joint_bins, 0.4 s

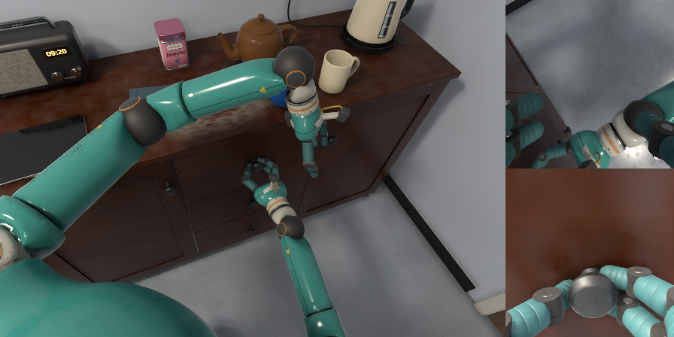R joints 53 20 -28 84 -120 11 -126, 638 47 83, 70 70 -10, 71 -71 0, 12, tips 0 -16 143, 12 15 144, -12 9 146. L joints 117 25 -49 68 -99 92 -105, 581 -118 289, 5 -35 -93, -99 -16 1, 73, tips 0 46 145, 12 -44 147, -12 -45 146. Torso joints 307. Camera 111 -139 862, 54 20 -82, 39 -92 4

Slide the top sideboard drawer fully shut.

135 131 120 121 137 122 126 0 128 128 128 128 128 128 128 128 128 128 128 128 128 128 128 128 149 128 128 128 128 128 128 128 128 128 128
